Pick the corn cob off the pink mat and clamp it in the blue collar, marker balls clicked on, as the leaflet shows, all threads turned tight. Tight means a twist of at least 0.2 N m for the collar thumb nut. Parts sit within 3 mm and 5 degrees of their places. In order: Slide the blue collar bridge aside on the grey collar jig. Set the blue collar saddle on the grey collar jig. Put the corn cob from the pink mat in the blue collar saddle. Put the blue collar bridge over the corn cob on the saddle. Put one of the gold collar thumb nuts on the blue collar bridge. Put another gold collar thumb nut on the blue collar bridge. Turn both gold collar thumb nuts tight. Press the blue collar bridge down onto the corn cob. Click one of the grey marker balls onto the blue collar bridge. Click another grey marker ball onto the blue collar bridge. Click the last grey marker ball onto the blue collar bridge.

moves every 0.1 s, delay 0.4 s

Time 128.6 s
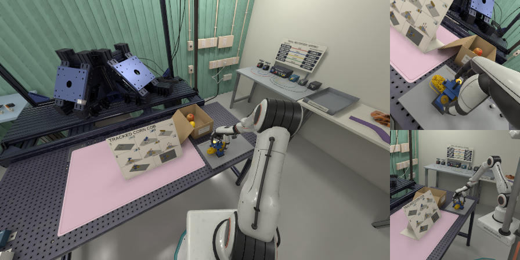C545 R544694402485598486432500573062t520510677i522624678m509562605r486558594l470555584e557561320

R500498497500527500500t508511501i499489501
R500493498500518499500t507513501i500489501
R500489499501506499500t504511501i501490501
R499490500501490499500t501508500i501493500
R499494499500477499500t498500500
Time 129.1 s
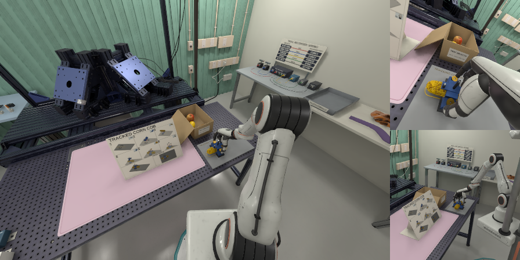C545 R544694402479598494474501597068t520505676i520626677m509562605r486558594l470555584e553553313

R500498500500472500500t496495500i500504500
R500499500500471501500i500506500
R500501500499471501500t498496500
R500502500499474500500
R501507499500486501500
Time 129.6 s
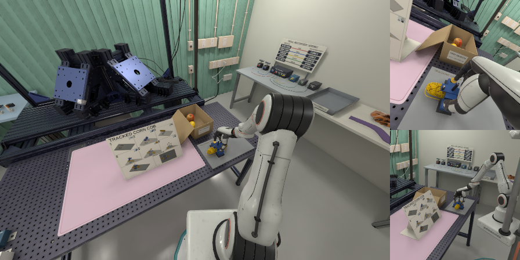C545 R544691402482598493463500593050t524517677i521615678m509562605r486558594l470555584e553552311

R500510498500498501500
R500508498500511501500
R500504498500522500500
R501500498500528500500
R501500498500529500500t506506501i499495500
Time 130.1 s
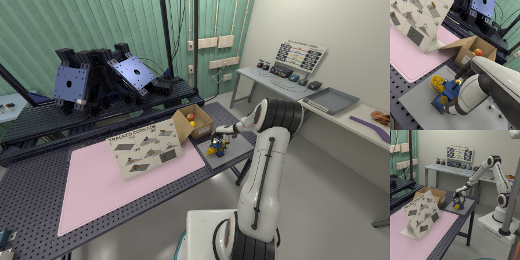C545 R544693402486598486430500571060t521511677i521622678m509562605r486558594l470555584e557560319

R501500498500529499500t508509501i499492500
R500498497500527499500t508512501i499490500
R499493497500518499500t506514500i499490500
R500489498t503512500i500491500
R500490500501490499500i501493500
